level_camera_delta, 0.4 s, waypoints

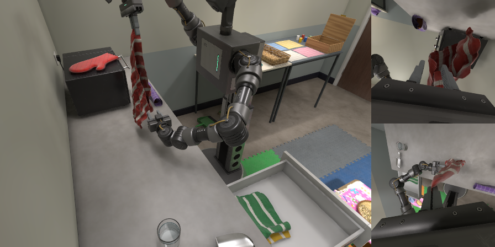R -208 283 973, 18 91 -37, -67 38 64, 2. L -167 683 931, -42 5 90, -91 0 -42, 42. Camera 1739, 0 63 78, 100 0 0

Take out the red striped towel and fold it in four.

R500500500500500500498 L490500523
